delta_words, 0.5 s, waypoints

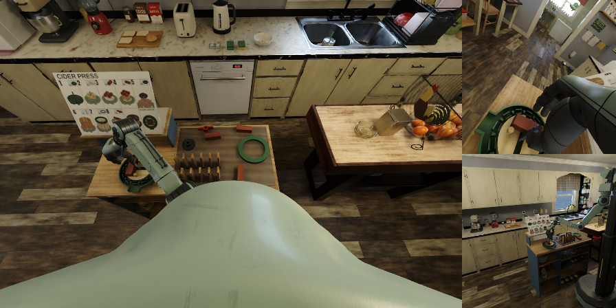R -507 730 383, 0 100 -3, -99 1 12, 42, tips 19 26 148, 30 86 150, 8 87 149, -13 49 79. Base. Camera 1743, 0 87 50, 100 0 0

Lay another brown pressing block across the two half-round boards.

R right 1 tipaway 0 open 65t500463500i497538500m498536501r497545567 B500500500
